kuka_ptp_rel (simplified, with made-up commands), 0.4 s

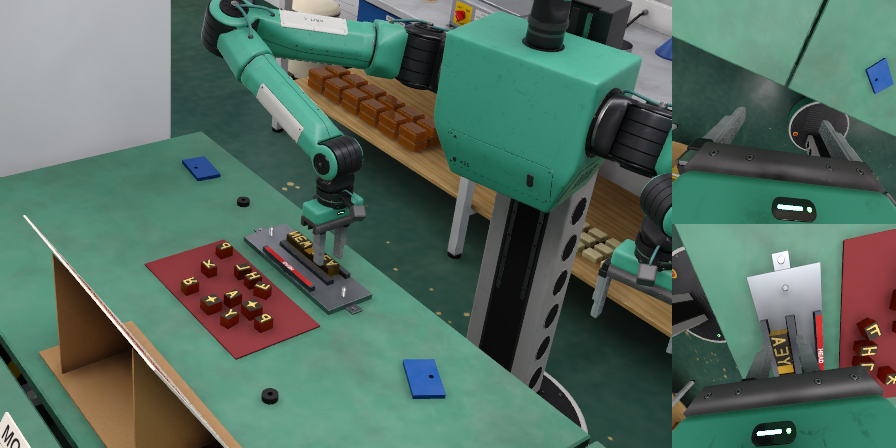R joints 102 44 -117 127 -95 69 6, 436 -170 57, 0 1 -100, 97 -24 0, 36. L joints 113 78 -100 116 -80 99 -141, 467 424 233, 0 0 -100, 0 -100 0, 110. Torso joints 585. Base. Camera 1671 721 1055, -70 -50 -52, -62 78 9

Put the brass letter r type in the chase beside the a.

R: PTP_REL {A1 0.73, A2 3.28, A3 0.05, A4 -10.87, A5 4.77, A6 0.53, A7 -15.50}
L: PTP_REL {A1 -0.19, A2 0.11, A3 -0.12, A4 0.09, A5 -0.19, A6 -0.26, A7 -0.05}
SET_torso({t1 2.2})
